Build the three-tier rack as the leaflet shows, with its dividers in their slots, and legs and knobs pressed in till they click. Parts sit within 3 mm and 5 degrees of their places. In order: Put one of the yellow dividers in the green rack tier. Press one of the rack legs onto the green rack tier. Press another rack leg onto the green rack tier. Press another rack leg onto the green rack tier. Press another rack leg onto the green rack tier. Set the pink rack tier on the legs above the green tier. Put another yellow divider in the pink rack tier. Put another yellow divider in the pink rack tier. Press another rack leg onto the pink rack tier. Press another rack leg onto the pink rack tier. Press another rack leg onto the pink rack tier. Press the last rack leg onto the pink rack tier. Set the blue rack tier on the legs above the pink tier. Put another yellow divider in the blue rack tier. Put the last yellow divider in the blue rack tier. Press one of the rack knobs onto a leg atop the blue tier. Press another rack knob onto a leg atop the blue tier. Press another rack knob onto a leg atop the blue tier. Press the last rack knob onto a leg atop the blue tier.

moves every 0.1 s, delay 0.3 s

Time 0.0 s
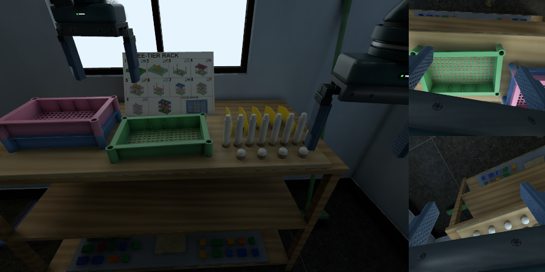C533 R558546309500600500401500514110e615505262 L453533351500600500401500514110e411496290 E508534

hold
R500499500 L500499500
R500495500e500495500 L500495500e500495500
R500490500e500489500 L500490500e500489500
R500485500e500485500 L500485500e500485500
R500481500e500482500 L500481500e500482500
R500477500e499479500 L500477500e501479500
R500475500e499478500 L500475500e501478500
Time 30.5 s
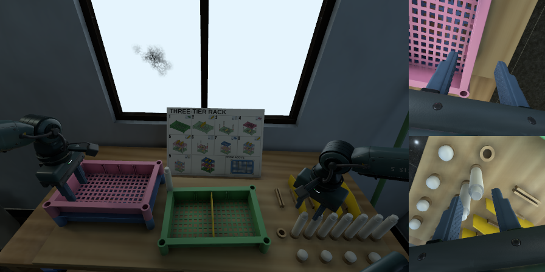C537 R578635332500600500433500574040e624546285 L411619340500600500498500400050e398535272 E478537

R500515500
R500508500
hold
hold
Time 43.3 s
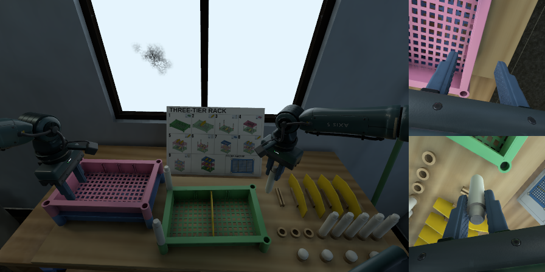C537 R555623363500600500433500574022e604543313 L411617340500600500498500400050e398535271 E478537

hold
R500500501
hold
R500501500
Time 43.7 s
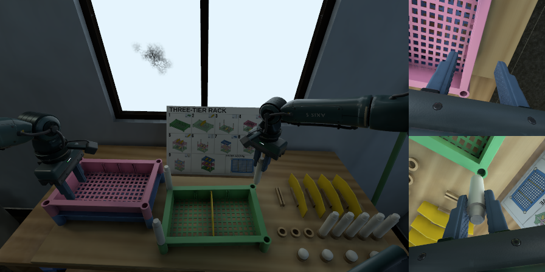C537 R550622368500600500433500574022e599542317 L411617340500600500498500400050e398534271 E478537

R498504501
R497508503
R497511504499500500500
R497512504
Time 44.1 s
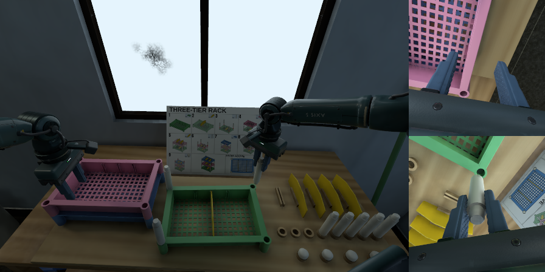C537 R550623368500600500433500574022e598542317 L411617340500600500498500400050e398534271 E478537

R498512502
R500512501
R500513500
R500513500
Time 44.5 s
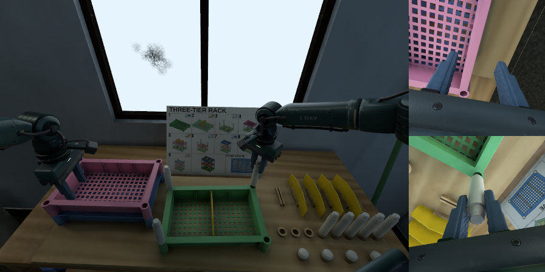C537 R549628370500600499433501574022e595544319 L411617340500600500498500400050e398534271 E478537

R500513500
R500514500
R500519499
R501522500
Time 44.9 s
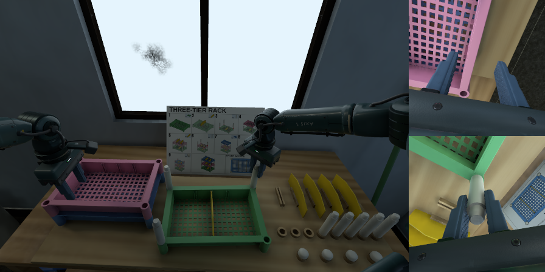C536 R549632370500600499433501574022e594546321 L411617341500600500498500400050e398535272 E478537

R501522500
hold
hold
R500512500
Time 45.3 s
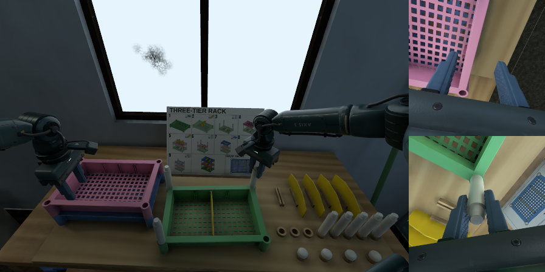C536 R549633371501600500433501574022e594547322 L411617341501600501498501400050e398535273 E478537

R500503500500500501510
R499501500
R499501500
hold
R500498500
